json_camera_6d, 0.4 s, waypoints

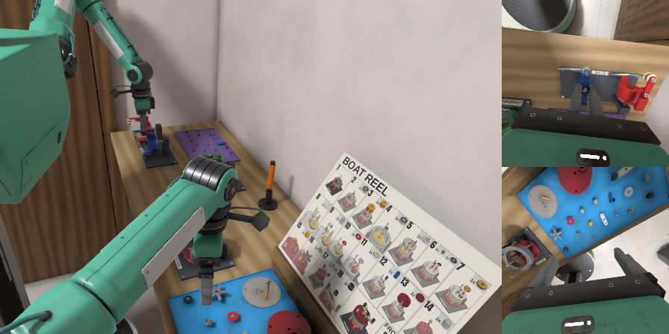R -83 203 706, -8 86 50, 6 51 -86, 110. L -404 -150 1386, -8 86 50, -34 -50 80, 14. Base. Camera 1536, 8 -86 -50
{"right": {"position": [-0.083, 0.203, 0.706], "rotation": [0.995, 0.038, 0.090, 0.058, 0.509, -0.859], "gripper": 0.110}, "left": {"position": [-0.404, -0.150, 1.386], "rotation": [-0.936, 0.106, -0.335, -0.341, -0.500, 0.796], "gripper": 0.014}, "base": [0.000, 0.000, 0.000]}

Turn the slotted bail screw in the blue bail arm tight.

{"right": {"position": [-0.083, 0.203, 0.706], "rotation": [0.995, 0.038, 0.090, 0.058, 0.510, -0.858], "gripper": 0.110}, "left": {"position": [-0.405, -0.150, 1.385], "rotation": [-0.308, 0.460, -0.833, -0.948, -0.223, 0.228], "gripper": 0.014}, "base": [0.000, 0.000, 0.000]}
